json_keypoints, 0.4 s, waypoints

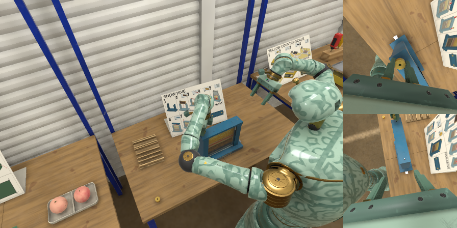R 381 -196 366, 17 50 -85, 95 -33 0, 74. L 508 98 259, 0 0 -100, 43 -90 0, 25. Base. Camera 34 685 1139, 56 -45 -70, -70 -71 -9
{"right": {"points": [360.9, -256.0, 467.8, 336.6, -180.8, 366.0, 425.7, -211.6, 365.6]}, "left": {"points": [507.0, 98.1, 378.6, 517.1, 77.5, 258.7, 497.9, 118.4, 258.5]}, "base": [0.0, 0.0, 0.000]}

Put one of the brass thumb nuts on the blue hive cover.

{"right": {"points": [360.7, -255.7, 468.0, 336.4, -180.6, 366.0, 425.5, -211.3, 365.8]}, "left": {"points": [509.1, 99.4, 369.6, 514.2, 89.8, 249.6, 505.3, 108.8, 249.6]}, "base": [-0.1, -0.1, 0.000]}
